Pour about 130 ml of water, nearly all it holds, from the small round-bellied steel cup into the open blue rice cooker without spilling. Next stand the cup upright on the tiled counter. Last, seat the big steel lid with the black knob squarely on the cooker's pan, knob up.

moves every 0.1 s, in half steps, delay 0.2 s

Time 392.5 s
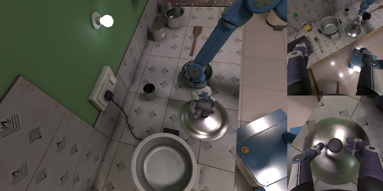C559 R534700329515581443403500476056t500463646i512536646m488536646e578589384 L569584215448573544573511567126t500575645i512426647m488426647e678548226

hold
hold
hold
Rt500505499i500495500m500495500
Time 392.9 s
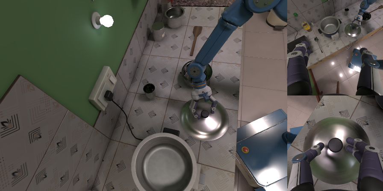C559 R534699330514581443403500476056t500463646i512536646m488536646e578589384 L569584215448573544573511567126t500575645i512426647m488426647e678548226

hold
Rt500505500i500495500m500495500
Rt500504500i500495500m500495500
Rt500504500i500495500m500495500
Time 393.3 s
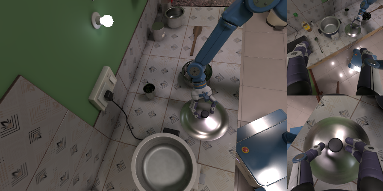C559 R534699330514581443403500476049t500466645i512533646m488533646e578589384 L569584215448573544573511567126t500575645i512426647m488426647e678548226

Rt500505500i500495500m500495500
Rt500504500i500495500m500495500
Rt500504500i500496500m500495500
Rt500504500i500496500m500495500
